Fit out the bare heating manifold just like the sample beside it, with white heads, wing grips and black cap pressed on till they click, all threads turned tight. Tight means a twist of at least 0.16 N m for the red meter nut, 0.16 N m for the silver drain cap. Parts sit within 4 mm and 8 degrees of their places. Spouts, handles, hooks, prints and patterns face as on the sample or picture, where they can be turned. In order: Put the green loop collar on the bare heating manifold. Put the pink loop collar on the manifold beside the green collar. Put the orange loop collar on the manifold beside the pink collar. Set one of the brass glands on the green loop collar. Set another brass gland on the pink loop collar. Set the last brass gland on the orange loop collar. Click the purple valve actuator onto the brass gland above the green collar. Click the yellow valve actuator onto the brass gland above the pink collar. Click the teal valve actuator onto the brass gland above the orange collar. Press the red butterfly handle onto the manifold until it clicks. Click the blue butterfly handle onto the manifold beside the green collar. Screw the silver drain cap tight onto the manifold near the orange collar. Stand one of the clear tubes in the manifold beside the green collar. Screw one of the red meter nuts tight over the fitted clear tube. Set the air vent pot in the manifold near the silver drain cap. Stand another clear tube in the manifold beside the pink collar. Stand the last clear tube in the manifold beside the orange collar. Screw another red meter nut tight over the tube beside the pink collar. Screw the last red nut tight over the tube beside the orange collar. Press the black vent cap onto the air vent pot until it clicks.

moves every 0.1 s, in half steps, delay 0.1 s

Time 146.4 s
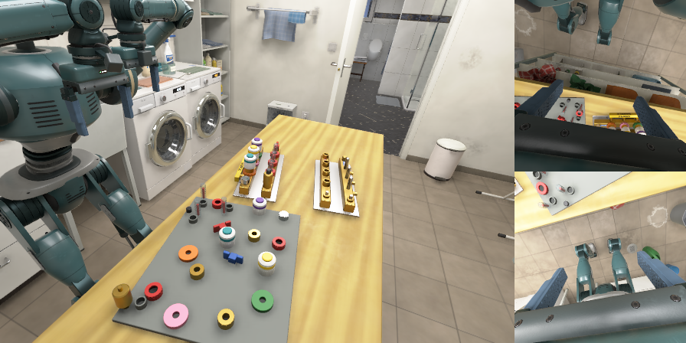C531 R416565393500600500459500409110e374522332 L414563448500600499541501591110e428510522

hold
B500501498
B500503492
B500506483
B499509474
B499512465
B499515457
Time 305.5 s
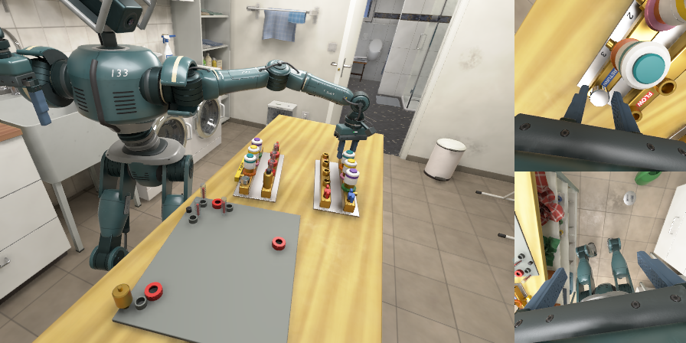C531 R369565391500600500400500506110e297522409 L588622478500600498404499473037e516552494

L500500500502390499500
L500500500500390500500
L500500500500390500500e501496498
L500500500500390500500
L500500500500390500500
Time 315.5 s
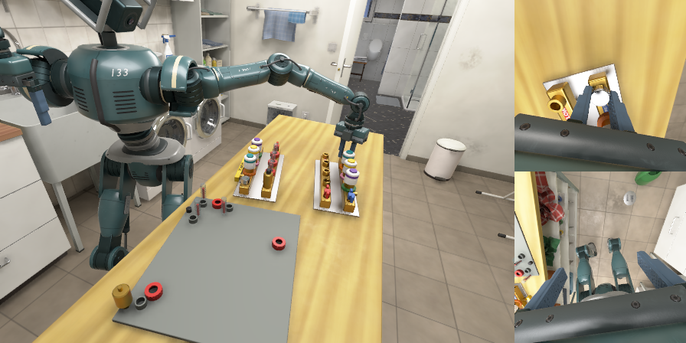C531 R369565391500600500400500506110e297522409 L588622478500600498569499428026e517547491

L498500499498612501500
L498500499499612502500e498516507
L498500499501610502500
L498500499498612501500
L498500499498610501500
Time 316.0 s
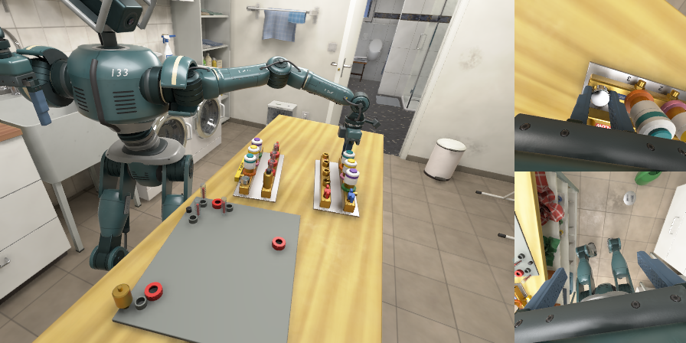C531 R369565391500600500400500506110e297522409 L588622478500600499476499403026e516550492

L498500499500610500500
L498500499500610500500e498514509
L498500499499612502500
L498500499499612502500
L498500499498610501500
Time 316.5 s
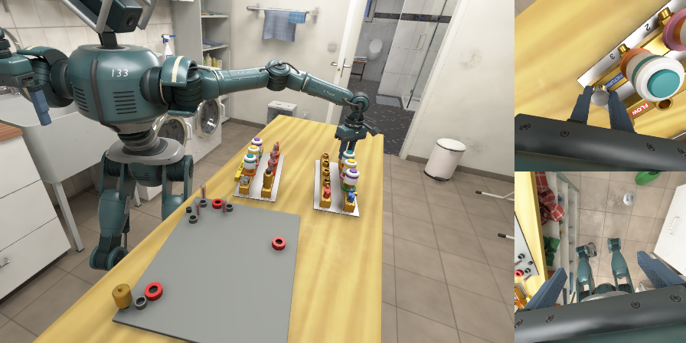C531 R369565391500600500400500506110e297522409 L588622478500600499405499468026e516553494

L498500499498610501500
L498500499501610502500
L498500499501610502500
L498500499498600501500
L498500499499586502500e499514502
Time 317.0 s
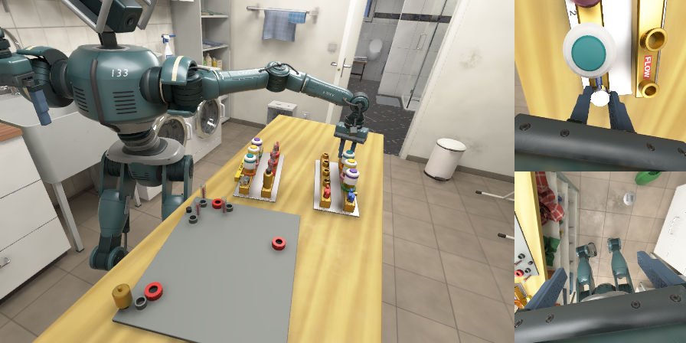C531 R369565391500600500400500506110e297522409 L588622478500600499421501561026e516554494

L498500499501566502500
L499498498500550500500
L499498498500532500500
hold
hold
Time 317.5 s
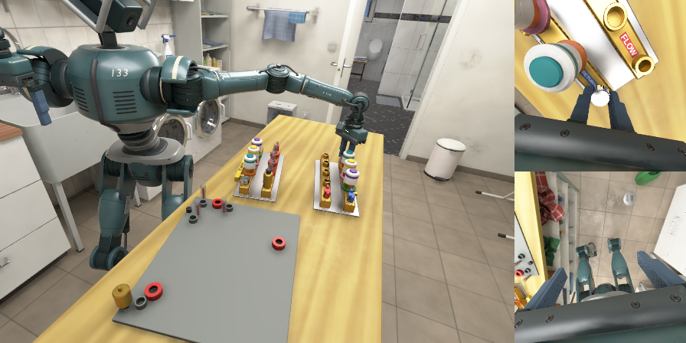C531 R369565391500600500400500506110e297522409 L588622478500600499456501590026e516556495

L498498499500502500513
hold
hold
hold
hold
hold
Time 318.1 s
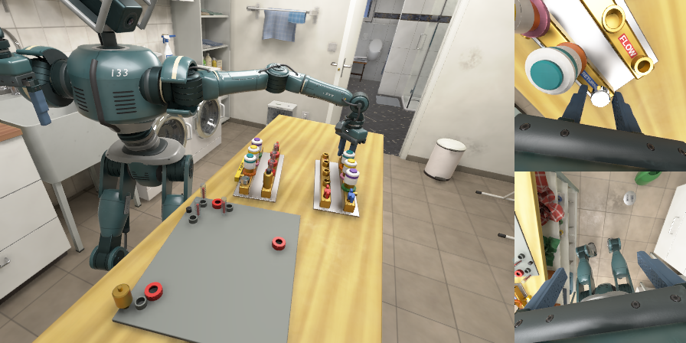C531 R369565391500600500400500506110e297522409 L587622478500600498457501590039e515555495

L500488500
L502470499
L500446500
L500428500
L498428499
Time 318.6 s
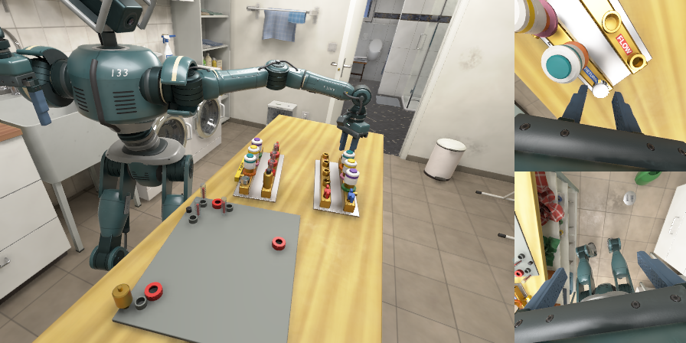C531 R369565391500600500400500506110e297522409 L588614478500600499457501590039e515553495

L492440494
L474454480
L450466462499500502487
L426474446
L416482437e468478542
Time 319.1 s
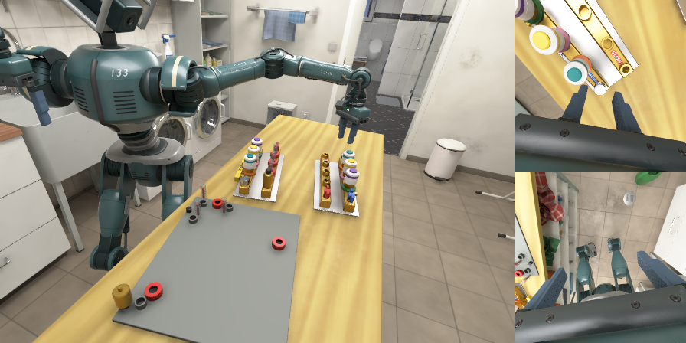C531 R369565391500600500400500506110e297522409 L580600473500600499457501590035e512544499

L410486432e469482538
L408490431e475484528
L406494431
L406496431
L407496429
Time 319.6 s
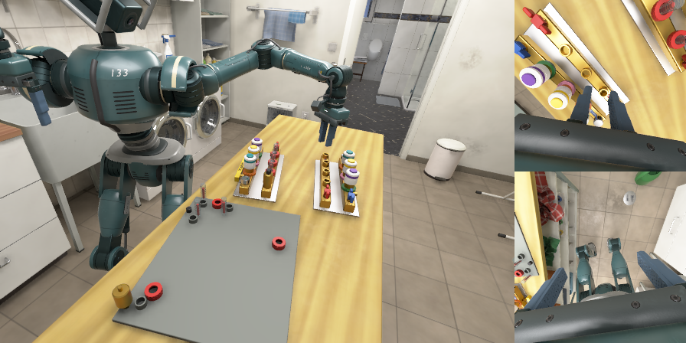C531 R369565391500600500400500506110e297522409 L556597455500600499457501590026e504538508

L407498429
L405500429
L406502431e509496487
L406504431e515500481
L408504431e521500471
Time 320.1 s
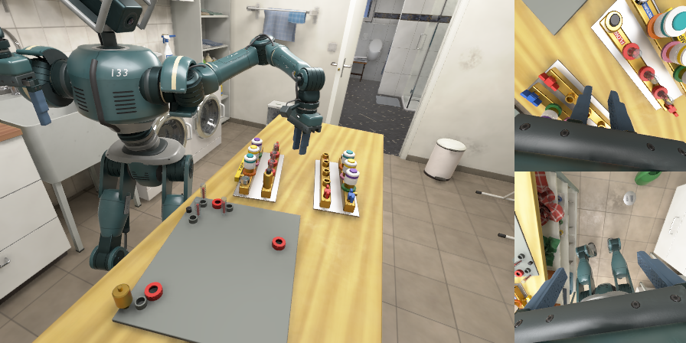C531 R369565391500600500400500506110e297522409 L532597437500600499457501590026e504535507

L408506431e526500461
L406508431
L406508431
L406512433
L406516433
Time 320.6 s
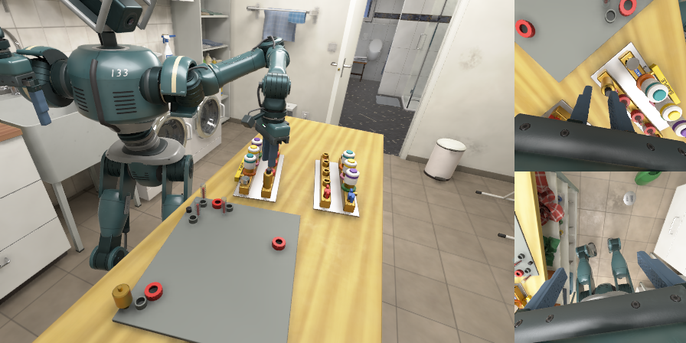C531 R369565391500600500400500506110e297522409 L507599419500600499457501590026e511535496

L407520435
L409524436
L417530440
L433538453
L453542467
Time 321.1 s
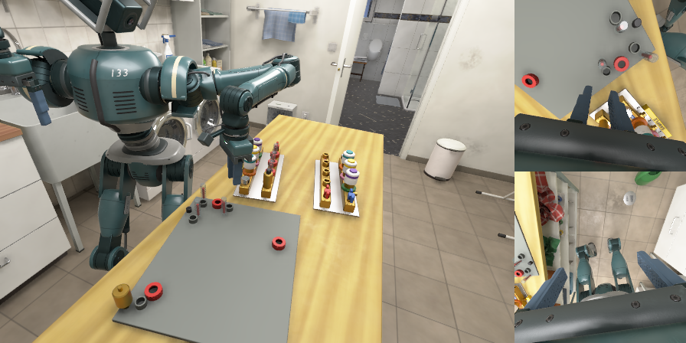C531 R369565391500600500400500506110e297522409 L484605403500600499457501590026e521544471

L475536484
L493528496
L500516500500500500500
hold
hold
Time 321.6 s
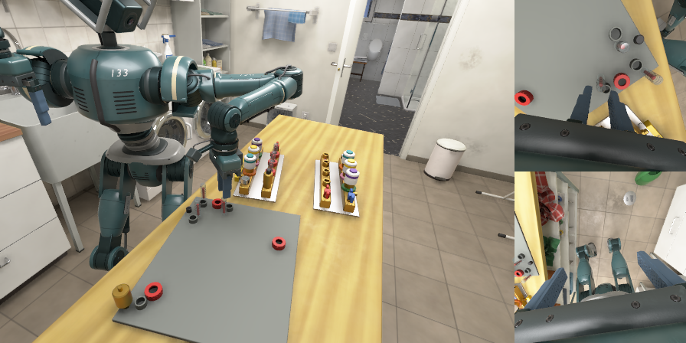C531 R369565391500600500400500506110e297522409 L480612400500600499457501590026e523551462

hold
L498504501
L498512501
L499526502
L501534502
L500536500
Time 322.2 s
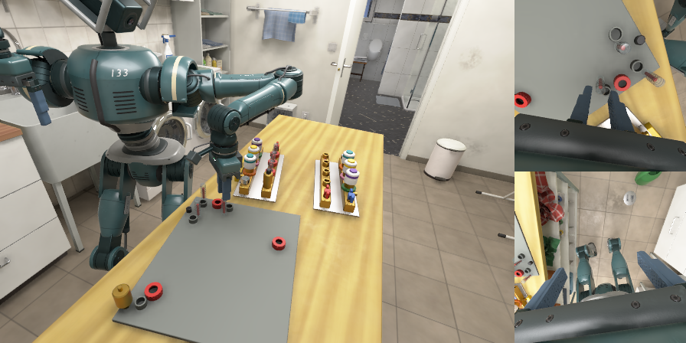C531 R369565391500600500400500506110e297522409 L479615400499600499457501590026e523551461

L500532500
L500524500
L500514500
L500506500
hold
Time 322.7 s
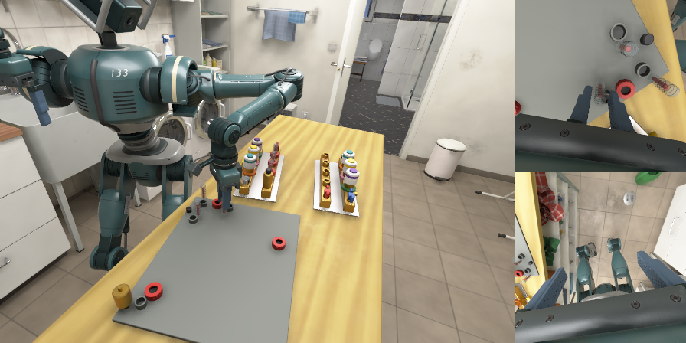C531 R369565391500600500400500506110e297522409 L479622400499600499457501590026e523552460

hold
L500500500500500500474
hold
hold
hold
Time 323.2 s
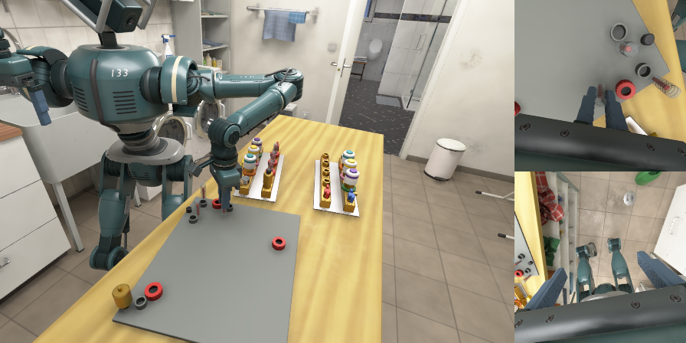C531 R369565391500600500400500506110e297522409 L479622400499600499457501590015e523552460

hold
hold
L500486500
L500468500
L501440498
L502422499
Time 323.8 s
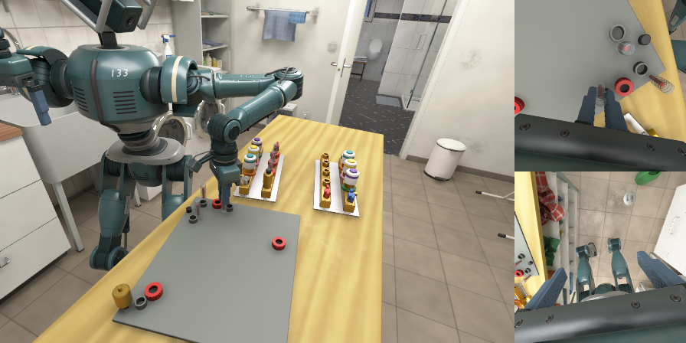C531 R369565391500600500400500506110e297522409 L479618400499600499457501590014e523552461

L507418502
L517426508
L540436516e495480541
L561448524e489464563
L582460533e481456580
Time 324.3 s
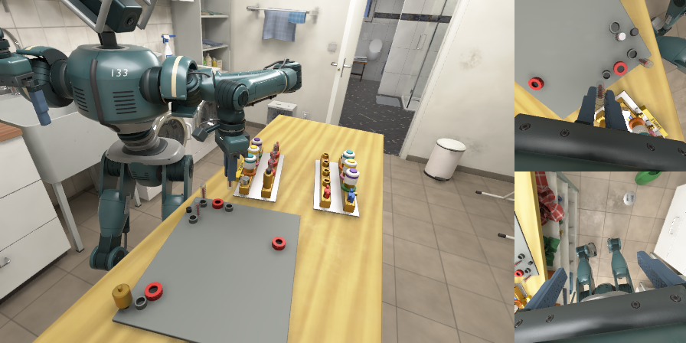C531 R369565391500600500400500506110e297522409 L485599403499600499457501590014e522548467

L597470541e474456584
L606482545e471466581
L608492544e472474570
L608498544e476486555
L608502544e481492543
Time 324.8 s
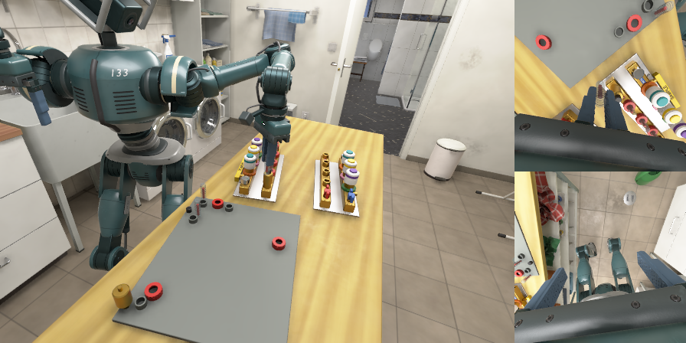C531 R369565391500600500400500506110e297522409 L511593413499600499457501590014e516538487

L606508545e485496533
L606512545e490502524
L606518545
L604522545501500498500
L602528544
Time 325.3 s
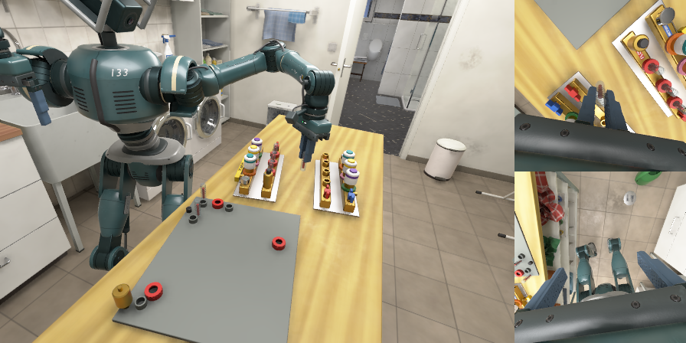C531 R369565391500600500400500506110e297522409 L539596425499600499457501590014e512538495

L596532539
L578538532
L557542523
L530536512
L511528503
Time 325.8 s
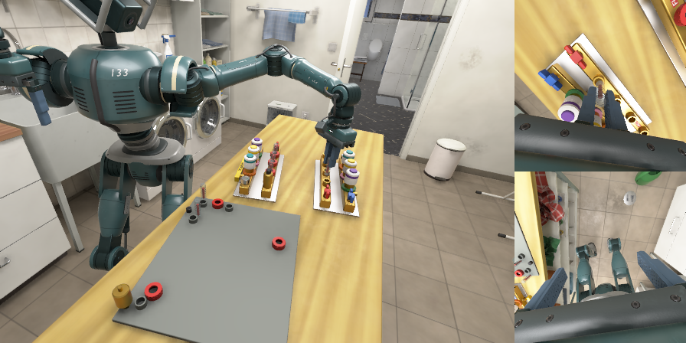C531 R369565391500600500400500506110e297522409 L559605434499600499457501590014e514540493

hold
hold
L500500500
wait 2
L500504500
L500508500
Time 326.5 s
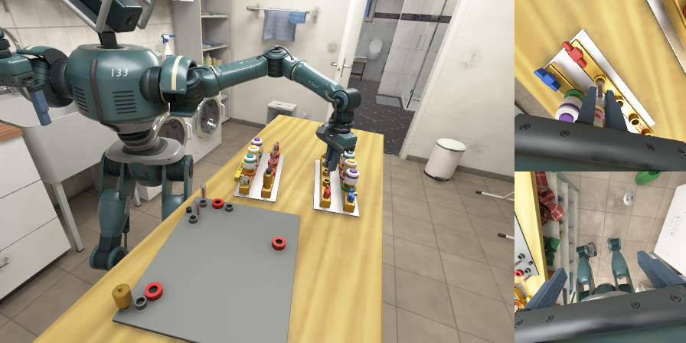C531 R369565391500600500400500506110e297522409 L560608434500600499457501590014e515541492

L500510500
L500512500
L500512500
L500512500e501508502
L500510500e501508502
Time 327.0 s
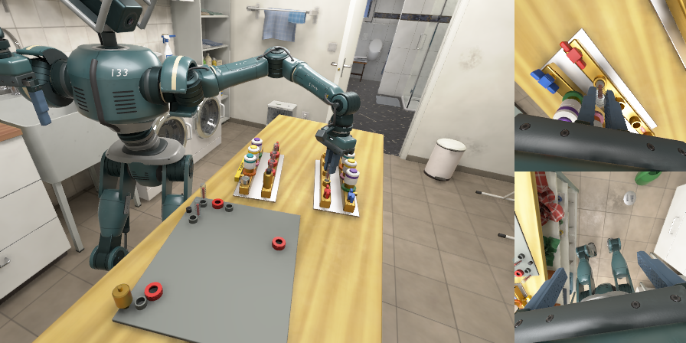C531 R369565391500600500400500506110e297522409 L560611434500600499457501590014e515542492

L499510498e501508502
L499512498e500502500
L500512500e500502500
L500510500
L500508500
